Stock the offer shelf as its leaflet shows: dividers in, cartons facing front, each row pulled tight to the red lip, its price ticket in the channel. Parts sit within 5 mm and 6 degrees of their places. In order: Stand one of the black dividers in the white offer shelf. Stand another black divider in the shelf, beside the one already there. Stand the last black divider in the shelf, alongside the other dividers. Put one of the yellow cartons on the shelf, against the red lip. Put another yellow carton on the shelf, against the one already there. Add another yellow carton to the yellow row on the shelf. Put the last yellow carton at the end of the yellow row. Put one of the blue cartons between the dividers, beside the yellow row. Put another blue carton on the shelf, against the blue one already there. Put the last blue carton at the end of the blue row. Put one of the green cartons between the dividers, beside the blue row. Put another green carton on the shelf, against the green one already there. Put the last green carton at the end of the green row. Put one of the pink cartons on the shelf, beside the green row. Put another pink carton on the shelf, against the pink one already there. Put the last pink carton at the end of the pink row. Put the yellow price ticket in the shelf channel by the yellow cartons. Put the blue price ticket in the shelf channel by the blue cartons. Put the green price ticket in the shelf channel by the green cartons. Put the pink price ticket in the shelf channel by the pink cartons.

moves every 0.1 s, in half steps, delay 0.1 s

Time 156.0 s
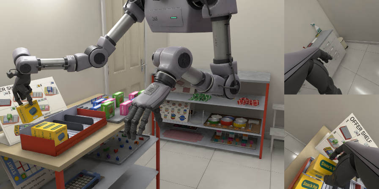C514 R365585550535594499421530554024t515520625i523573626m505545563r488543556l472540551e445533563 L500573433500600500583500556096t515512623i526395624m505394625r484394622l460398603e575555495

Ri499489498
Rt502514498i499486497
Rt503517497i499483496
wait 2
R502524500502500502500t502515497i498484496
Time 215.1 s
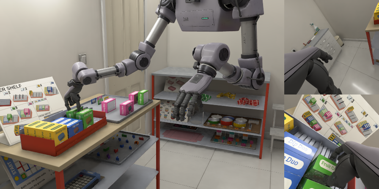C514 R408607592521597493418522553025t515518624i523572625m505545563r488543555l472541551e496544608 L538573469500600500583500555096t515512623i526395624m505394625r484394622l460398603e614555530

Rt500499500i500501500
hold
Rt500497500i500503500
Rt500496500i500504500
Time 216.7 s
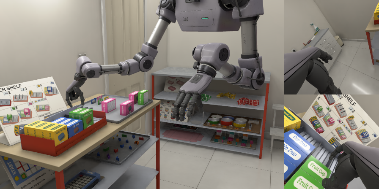C514 R413600599520598500405520523035t515511624i524581626m505543572r489540564l473537558e503549622 L538573469500600500583500555096t515512623i526395624m505394625r484394622l460398603e614555530

R533506561499422506500r500500502
R535506560497422505500
R535504562496420503500m500500501
R535504562495420503500
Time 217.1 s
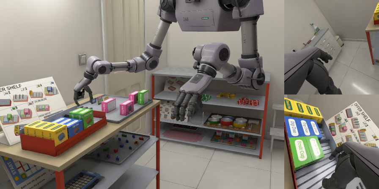C514 R420601612514599510407516467036t515511624i524581626m505543574r489540566l473537559e510547648 L538573469500600500583500555096t515512623i526395624m505394625r484394622l460398603e614555530

R535506562493420504500
R533506562493422504500
R533504562492422502500
R533504562494422501500
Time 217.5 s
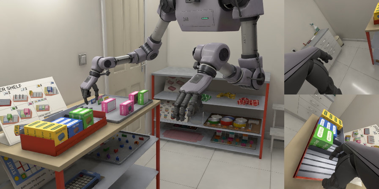C514 R426602624505599512435512425036t515511624i524581625m505543574r489540566l473537559e511538667 L538573469500600500583500555096t515512623i526395624m505394625r484394622l460398603e614555530

R532506565494424499500
R534506564491422498500
R532504565491420498500
R532504565493422497500
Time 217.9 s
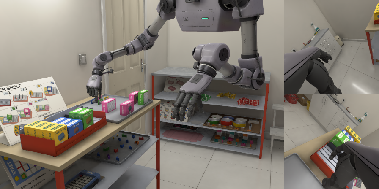C514 R433604637499600509486509401036t515511624i524581626m505543574r489540566l473537559e505523680 L538573469500600500583500555096t515512623i526395624m505394625r484394622l460398603e614555530

R532504565493422497500
R532504565495422495500
R531506563495422495500
R533506562496420493500
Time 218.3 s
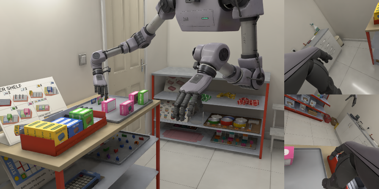C514 R440605652496600502549504413036t515511624i524581626m505543574r489540566l473537559e499521677 L538573469500600500583500556096t515512623i526395624m505394625r484394622l460398603e614555531

R533506561498426492500
R524504548499440494500
R517504533499458496500
R510502516502478498500
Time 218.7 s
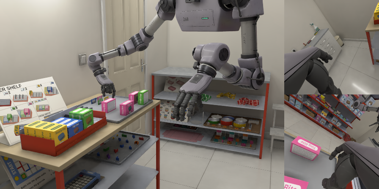C514 R445606661499600499580500440036t515511624i524581626m505543574r489540566l473537559e496524673 L538573469500600500583500556096t515512623i526395624m505394625r484394622l460398603e614555531

hold
hold
hold
B497499500
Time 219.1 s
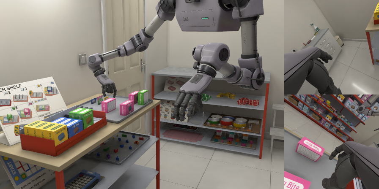C514 R446606663500600500584500445036t515511624i524581626m505543574r489540566l473537559e496525672 L538573469500600500583500556096t515512623i526395624m505394625r484394622l460398603e614555531

B489497500
B478494500
B467491500
B458488500
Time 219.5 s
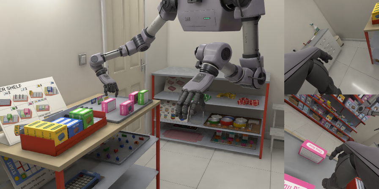C514 R450606667500600500583500445036t515511624i524581626m505543574r489540566l473537559e499525675 L542573473500600500583500555096t515512623i526395624m505394625r484394622l460398603e617555534

B450486500
B443484500
B438483500
B436482500
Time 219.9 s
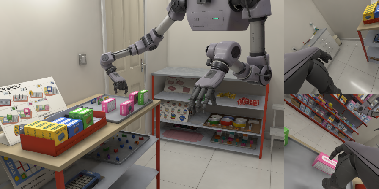C514 R465606685500600500583500445036t515511624i524581626m505543574r489540566l473537559e513525691 L557573491500600500583500555096t515512623i526395624m505394625r484394622l460398603e631555550

B435482500
B436482500
B439483500
B444484500
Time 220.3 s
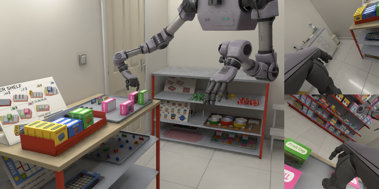C514 R486606709500600500583500445036t515511624i524581626m505543574r489540566l473537559e536525718 L578573515500600500583500555096t515512623i526395624m505394625r484394622l460398603e654555577

B451486500
B459488500
B467491500
B478494500
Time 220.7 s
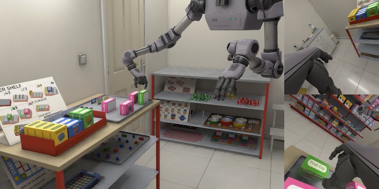C514 R499606724500600500583500445036t515511624i524581626m505543574r489540566l473537559e549525733 L591573530500600500583500556096t515512623i526395624m505394625r484394622l460398603e667555592

B488497500
hold
hold
hold
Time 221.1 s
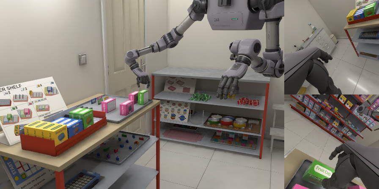C514 R500606726500600500583500445036t515511624i524581626m505543574r489540566l473537559e551525735 L592573532500600500583500556096t515512623i526395624m505394625r484394622l460398603e669555594

hold
hold
hold
R498518502
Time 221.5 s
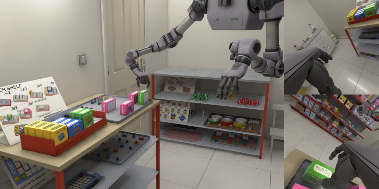C514 R500606726500600500583500445036t515511624i524581626m505543574r489540566l473537559e551525735 L592573532500600500583500555096t515512623i526395624m505394625r484394622l460398603e669555594

R499538504
R500546500
R500540500500500500500t500502500i500498500
R500526500t500505500i499495500
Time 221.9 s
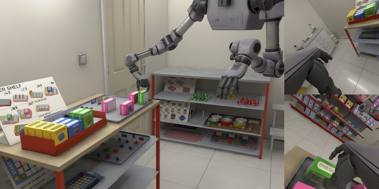C514 R500613727500600500583500445036t515511624i524581626m505543574r489540566l473537559e549529729 L592573532500600500583500556096t515512623i526395624m505394625r484394622l460398603e669555594

R500512500t500508500
Rt500504500i500495500
R500504500t500503500i499495500
Rt500503500i500495500
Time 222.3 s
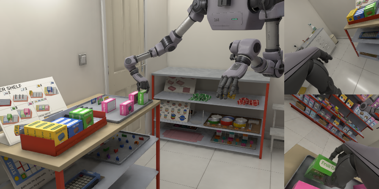C514 R500616727500600500583500445026t515518624i523575626m505543574r489540566l473537559e547530725 L592573532500600500583500556096t515512623i526395624m505394625r484394622l460398603e669555594

Ri500500501
Rt500502500i500497500
Rt500508499i499490498m500500498r500500498l500500498
R498496500t501514497i499483495m500500497r500500497
R498476500t502516497i499483496m500500497l500500497
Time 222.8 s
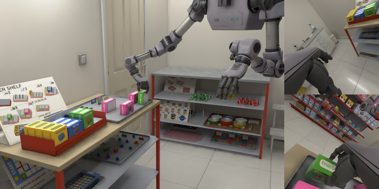C514 R500616727500600500583500445025t515518624i523573626m505543574r489540566l473537559e547530725 L592573532500600500583500555096t515512623i526395624m505394625r484394622l460398603e669555594

R498448500500502500500t503518496i499483495m500500497r500500497
R493420495500512500500i499484496m500500497r500500497l500500498
R486406482498526502500m500500497l500500498
R477422466498544502500i499483496m500500497r500500497l500500498
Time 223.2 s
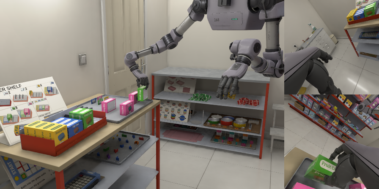C514 R499603725499600501580501440023t514520624i523572625m505543569r489540561l473537556e551520740 L592573532500600500583500555096t515512623i526395624m505394625r484394622l460398603e669555594

R472452453498560502500
R466472446499568504500m500500497r500501497l500501498
R465482448499568506500
R463486449501570506500t503517497m500500497r500501498l500501498
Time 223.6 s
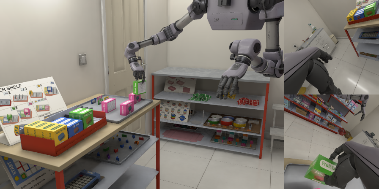C514 R494594717497600502553503415023t514520624i523572626m505543567r489540558l473538554e551512747 L592573532500600500583500555096t515512623i526395624m505394625r484394622l460398603e669555594

R462486447501570506500
R462488447501570506500
R462488447503570505500t503516497m500501499r500502499l500501499
R462488445503570504500t503515497i499485496
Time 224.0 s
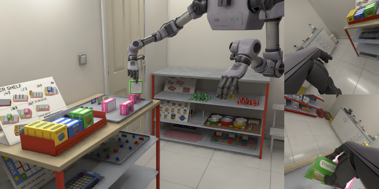C514 R485591705496600507498507400023t514520624i523572626m505543564r488541557l473539552e554507751 L592573532500600500583500555096t515512623i526395624m505394625r484394622l460398603e669555594

R462486445503570504500m500502499l500501499
R460486445505570505500t503514498i499486497
R460486445505570505500l500501500
R460486445505570503500
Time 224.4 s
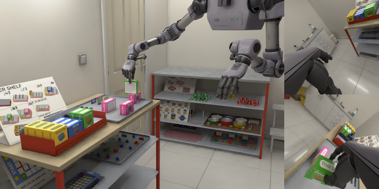C514 R479589695499599512455510411024t514520624i523572626m505545563r488543556l472540551e557515748 L592573532500600500583500556096t515512623i526395624m505394625r484394622l460398603e669555594

R458486445505570503500
R458484443507572503500t502513498i499487497
R460486447508570500500t502512498i499488497
R458486447506572499500
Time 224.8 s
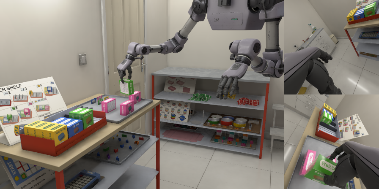C514 R471586684505599514418512444024t515519624i523572626m505545563r488543556l472540551e560535730 L592573532500600500583500556096t515512623i526395624m505394625r484394622l460398603e668555594

R460486447506570499500t502511498
R460486447505570497500t502512498
R460486447505570497500
R460486447507570496500t503514497i499487497
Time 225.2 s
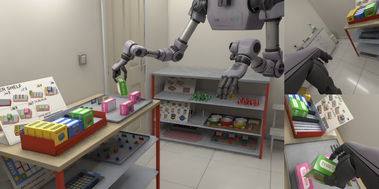C514 R463583673514598512401515492024t515519624i523572626m505545563r488543556l472540551e554545701 L592573532500600500583500556096t515512623i526395624m505394625r484394622l460398603e668555594

R462486447505568495500i499486497
R462484447505568495500
R463484449503568495500t502515497i499485496
R469486457504554497500t502516497i499484496
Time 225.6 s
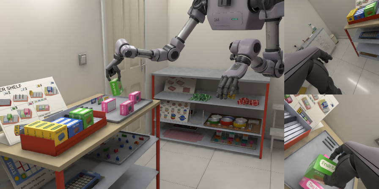C514 R455581662523597505411518542024t515519624i523572626m505545563r488543556l472540551e543540676 L592573532500600500583500556096t515512623i526395624m505394625r484394622l460398603e668555594

R478490472504538497500
R491494486502520498500
R496498493500508500500
hold
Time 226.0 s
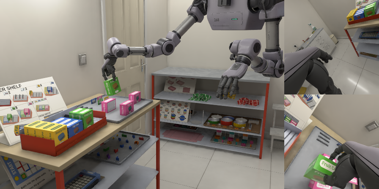C514 R451578655526597499428520567024t515520624i523572626m505545563r488543556l472540551e535530663 L592573532500600500583500556096t515512623i526395624m505394625r484394622l460398603e669555594

R500500500
B501500500
B507499503
B518496507
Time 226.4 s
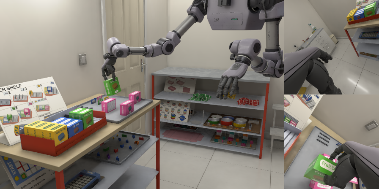C514 R451579655525597499428519567024t515520624i523572626m505545563r488543556l472540551e535530663 L592573532500600500583500556096t515512623i526395624m505394625r484394622l460398603e668555594

B531493512
B543490517
B552488521
B558487523
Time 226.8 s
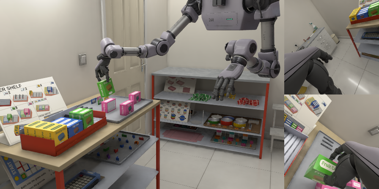C514 R439579645525597500426519564024t515520624i523572626m505545563r488543556l472540551e523530656 L585573527500600500581500558096t515512623i526395624m505394625r484394622l460398603e659555591

B562486524
B563486525
B561486525
B556488523
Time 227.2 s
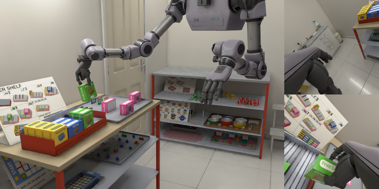C514 R415579621525597502422519559024t515520624i523572626m505545563r488543556l472540551e498530638 L569573514500600500577500564096t515512623i526395624m505394625r484394622l460398603e638555583

B549489520
B538491515
B526494510
B513497505
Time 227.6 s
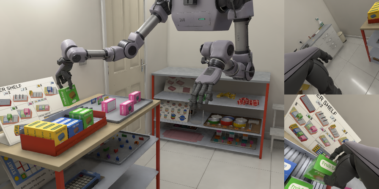C514 R396578600525597503418519554024t515520624i523572626m505545563r488543556l472540551e478530622 L556573502500600500573500568096t515512623i526395624m505394625r484394622l460398603e621555575

hold
hold
hold
hold
